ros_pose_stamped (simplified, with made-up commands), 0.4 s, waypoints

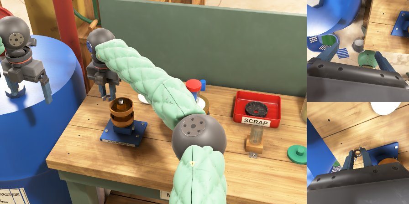R 904 288 891, 0 0 -100, 0 -100 0, 24. L 714 436 999, 0 0 -100, 0 -100 0, 110. Camera 34 -240 1687, 71 30 -64, 36 -93 -3
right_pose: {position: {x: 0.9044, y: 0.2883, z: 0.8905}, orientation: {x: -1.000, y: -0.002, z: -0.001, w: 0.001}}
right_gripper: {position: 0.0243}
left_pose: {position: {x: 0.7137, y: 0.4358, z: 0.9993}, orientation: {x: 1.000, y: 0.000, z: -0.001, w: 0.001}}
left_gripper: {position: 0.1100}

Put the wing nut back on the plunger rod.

right_pose: {position: {x: 0.8937, y: 0.2768, z: 0.9820}, orientation: {x: -1.000, y: -0.002, z: 0.000, w: 0.000}}
right_gripper: {position: 0.0000}
left_pose: {position: {x: 0.7138, y: 0.4358, z: 0.9992}, orientation: {x: 1.000, y: 0.000, z: -0.001, w: 0.000}}
